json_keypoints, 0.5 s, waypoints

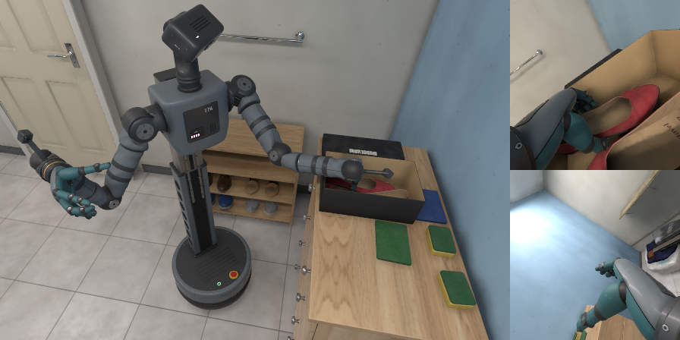R 309 -366 330, 60 79 12, 80 -60 -7, 96, tips 15 -12 123, 21 106 124, 4 106 125, -13 107 122, -28 104 102. L 471 397 47, -4 22 -98, 66 -73 -19, 67, tips 14 -6 124, 21 -90 125, 4 -87 125, -13 -87 121, -27 -87 109. Camera 930 -360 855, -60 42 -69, 57 82 1
{"right": {"points": [236.6, -460.6, 315.9, 262.1, -331.1, 334.1, 354.9, -400.2, 326.4], "thumb": [14.9, -12.0, 123.1], "index": [21.1, 105.6, 124.2], "middle": [3.9, 106.3, 125.3], "ring": [-12.6, 106.7, 121.6], "little": [-28.2, 104.3, 102.2]}, "left": {"points": [475.0, 370.9, 163.6, 499.3, 365.4, 38.4, 442.0, 429.0, 54.8], "thumb": [14.5, -5.9, 124.4], "index": [20.6, -89.6, 125.4], "middle": [3.6, -86.6, 125.4], "ring": [-13.0, -87.1, 121.4], "little": [-27.4, -86.9, 109.3]}}

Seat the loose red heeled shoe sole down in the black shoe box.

{"right": {"points": [236.3, -460.1, 316.1, 261.8, -330.5, 334.1, 354.6, -399.6, 326.6]}, "left": {"points": [474.8, 371.2, 163.4, 499.3, 365.6, 38.2, 441.7, 429.4, 54.6], "thumb": [15.4, -5.7, 124.4], "index": [20.6, -86.9, 125.4], "middle": [4.6, -88.6, 125.4], "ring": [-12.9, -87.5, 121.4], "little": [-27.9, -89.4, 109.4]}}
